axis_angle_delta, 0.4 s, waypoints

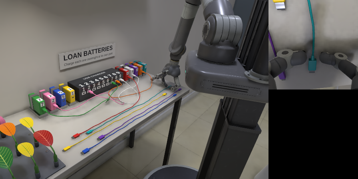R 221 -426 5, 6 -4 -100, 81 -58 7, 21, tips 0 -24 158, 30 125 157, 0 21 160, -30 125 157. Base. Camera 223 848 608, 16 -88 -46, -97 -22 8

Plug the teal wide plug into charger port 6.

position: 0.0 0.0 0.0; rotation: -0.65 -0.76 -0.07 0.1; gripper: 0.8; thumb: 0.0 0.6 0.1; index: 0.0 0.0 0.0; middle: 0.0 -0.8 0.0; ring: 0.0 0.0 0.0
base: 0.0 0.0 0.0
